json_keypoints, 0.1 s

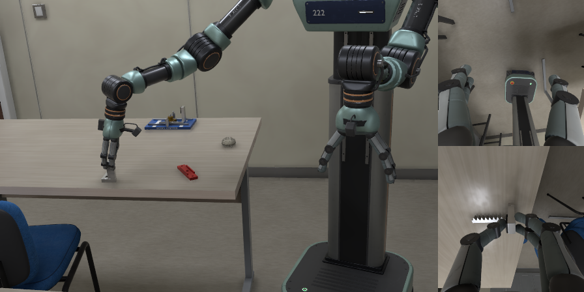R 512 -608 812, 9 -20 -98, 92 40 0, 12, tips 0 -16 146, 12 14 147, -12 13 148. L 598 156 925, 0 0 -100, 0 -100 0, 126, tips 0 75 145, 12 -74 147, -12 -74 147. Base. Camera 1640 400 1366, -82 -46 -33, -47 88 -6
{"right": {"points": [501.8, -584.1, 928.8, 497.5, -614.4, 811.7, 527.0, -601.5, 811.7], "thumb": [0.0, -15.7, 146.5], "index": [11.5, 13.7, 147.2], "middle": [-11.5, 13.4, 147.6]}, "left": {"points": [598.2, 156.3, 1044.9, 598.0, 83.4, 924.9, 597.9, 229.5, 925.0], "thumb": [0.0, 75.1, 145.5], "index": [11.5, -74.0, 146.6], "middle": [-11.5, -74.0, 146.6]}, "base": [0.0, 0.0, 0.000]}

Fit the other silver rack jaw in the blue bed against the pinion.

{"right": {"points": [501.8, -584.4, 928.4, 503.0, -612.2, 811.2, 521.3, -604.2, 811.2], "thumb": [0.0, 2.0, 137.9], "index": [11.5, 1.8, 142.1], "middle": [-11.5, 0.3, 141.5]}, "left": {"points": [598.3, 156.1, 1044.9, 598.1, 83.3, 924.7, 598.0, 229.4, 925.0], "index": [11.5, -74.1, 146.5], "middle": [-11.5, -74.1, 146.5]}}
